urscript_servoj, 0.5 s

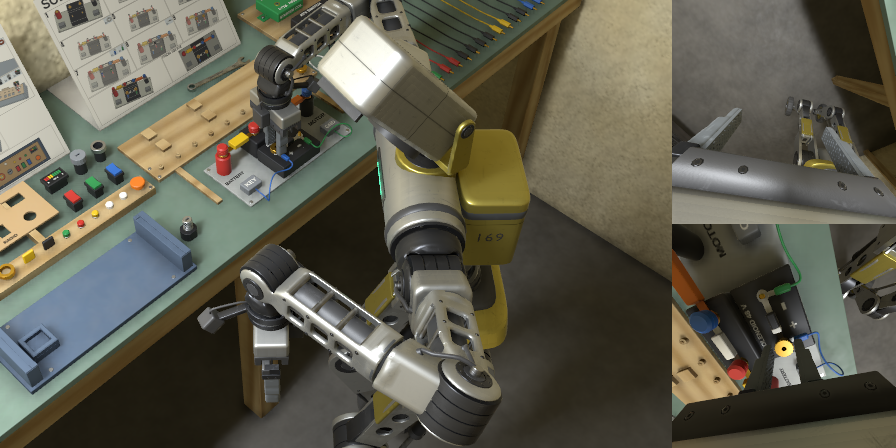R joints 31 88 -38 136 -96 86 -169, 285 -322 928, 0 1 -100, -59 81 0, 29. L joints 1 115 23 126 -57 93 -138, 293 312 1115, 0 0 -100, 0 -100 0, 110. Torso joints 414. Base. Camera 277 1031 2279, -6 -64 -76, -100 5 4
servoj([0.5404, 1.5408, -0.6604, 2.3675, -1.6702, 1.5022, -2.9509]) # right
rq_move(189) # right
servoj([0.0136, 1.9989, 0.3956, 2.1963, -0.9884, 1.6218, -2.4158]) # left
rq_move(0) # left
set_torso([0.414])
set_base([0.000, 0.000, 0.0000])

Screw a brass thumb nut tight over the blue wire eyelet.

servoj([0.5344, 1.5425, -0.6564, 2.3691, -1.6718, 1.4987, -2.5754]) # right
rq_move(255) # right
